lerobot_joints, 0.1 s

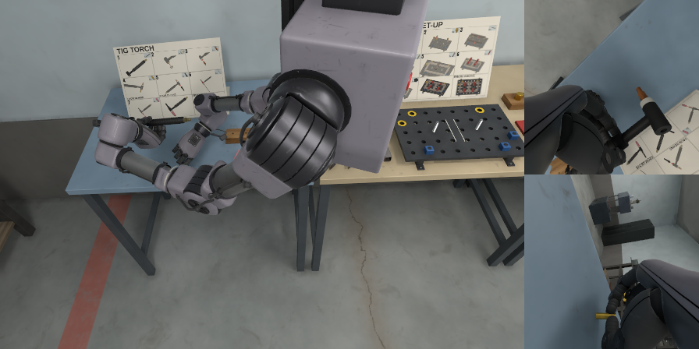R joints 28 0 45 70 -63 -144, 584 -86 876, 62 33 -71, -24 94 23, 0, tips 15 37 108, 21 52 109, 5 43 68, -11 40 60, -27 37 55. L joints 33 -8 61 -147 82 -69, 613 -59 1088, 28 -94 -20, 11 -17 98, 14, tips 16 -31 124, 22 -60 125, 5 -60 125, -12 -60 121, -30 -55 109. Torso joints 642. Base. Camera -70 531 1803, 29 -56 -78, -92 -38 -7
{"right_j1.pos": 28.0, "right_j2.pos": 0.4, "right_j3.pos": 45.4, "right_j4.pos": 69.8, "right_j5.pos": -62.7, "right_j6.pos": -144.0, "right_grip.pos": 0, "right_thumb_x.pos": 14.9, "right_thumb_y.pos": 36.8, "right_thumb_z.pos": 107.9, "right_index_x.pos": 21.3, "right_index_y.pos": 52.4, "right_index_z.pos": 109.3, "right_middle_x.pos": 5.0, "right_middle_y.pos": 43.5, "right_middle_z.pos": 68.2, "right_ring_x.pos": -11.4, "right_ring_y.pos": 39.9, "right_ring_z.pos": 60.4, "right_little_x.pos": -27.1, "right_little_y.pos": 37.4, "right_little_z.pos": 55.1, "left_j1.pos": 33.3, "left_j2.pos": -8.1, "left_j3.pos": 60.7, "left_j4.pos": -147.1, "left_j5.pos": 81.5, "left_j6.pos": -69.3, "left_grip.pos": 15, "left_thumb_x.pos": 15.6, "left_thumb_y.pos": -31.0, "left_thumb_z.pos": 123.8, "left_index_x.pos": 21.6, "left_index_y.pos": -60.5, "left_index_z.pos": 125.5, "left_middle_x.pos": 5.0, "left_middle_y.pos": -60.1, "left_middle_z.pos": 125.2, "left_ring_x.pos": -11.9, "left_ring_y.pos": -59.7, "left_ring_z.pos": 121.4, "left_little_x.pos": -29.8, "left_little_y.pos": -55.2, "left_little_z.pos": 109.3, "t1.pos": 642.1, "forward.pos": 0.0, "left.pos": 0.0, "turn_left.pos": 0.0}

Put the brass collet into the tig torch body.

{"right_j1.pos": 26.7, "right_j2.pos": 0.3, "right_j3.pos": 49.1, "right_j4.pos": 68.6, "right_j5.pos": -63.5, "right_j6.pos": -141.5, "right_grip.pos": 0, "right_thumb_x.pos": 16.2, "right_thumb_y.pos": 42.4, "right_thumb_z.pos": 105.5, "right_index_x.pos": 20.3, "right_index_y.pos": 47.4, "right_index_z.pos": 107.0, "right_middle_x.pos": 5.0, "right_middle_y.pos": 43.5, "right_middle_z.pos": 66.1, "right_ring_x.pos": -11.4, "right_ring_y.pos": 39.9, "right_ring_z.pos": 58.2, "right_little_x.pos": -27.1, "right_little_y.pos": 37.4, "right_little_z.pos": 53.8, "left_j1.pos": 33.3, "left_j2.pos": -8.1, "left_j3.pos": 60.8, "left_j4.pos": -147.0, "left_j5.pos": 81.6, "left_j6.pos": -69.2, "left_grip.pos": 0, "left_thumb_x.pos": 21.2, "left_thumb_y.pos": -69.3, "left_thumb_z.pos": 104.9, "left_index_x.pos": 19.6, "left_index_y.pos": -38.8, "left_index_z.pos": 116.2, "left_middle_x.pos": 5.0, "left_middle_y.pos": -48.1, "left_middle_z.pos": 119.3, "left_ring_x.pos": -12.8, "left_ring_y.pos": -56.0, "left_ring_z.pos": 120.3, "left_little_x.pos": -30.2, "left_little_y.pos": -55.0, "left_little_z.pos": 109.3, "t1.pos": 642.2, "forward.pos": 0.0, "left.pos": 0.0, "turn_left.pos": 0.0}
